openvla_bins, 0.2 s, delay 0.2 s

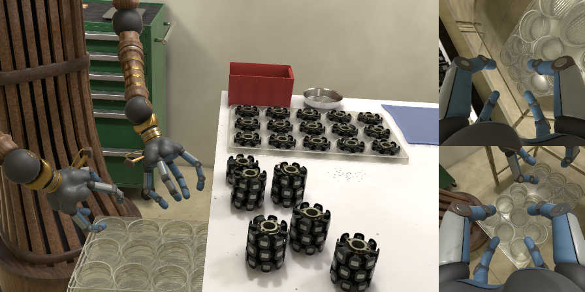R -328 166 1381, 48 42 77, 10 85 -52, 96, tips 0 -58 179, 58 0 179, 0 57 179, -57 0 179. L -111 142 1446, 46 88 -11, -88 47 10, 95, tips 0 57 179, 57 0 178, 0 -57 178, -57 0 178. Camera 1527, 5 -88 -47

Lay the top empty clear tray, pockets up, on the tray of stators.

127 140 134 128 128 128 125 128 128 128 128 128 128 128 128 128 128 128 128 128 140 135 128 128 128 124 128 128 128 128 128 128 128 128 128 128 128 128
